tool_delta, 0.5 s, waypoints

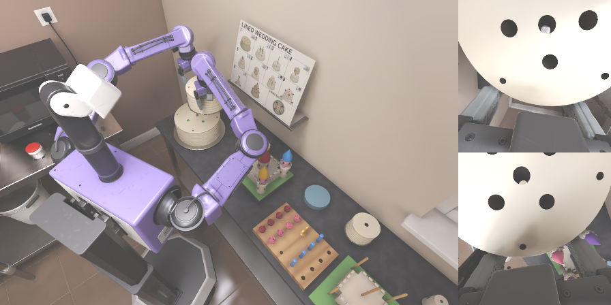R -86 704 812, 5 99 16, 94 -11 32, 90. L -166 701 963, 11 99 1, -80 10 -59, 90. Base. Camera 1073, -1 79 61, 100 2 0

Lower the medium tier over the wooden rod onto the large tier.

R506495493500505497499 L517502495501505504499 B520500519
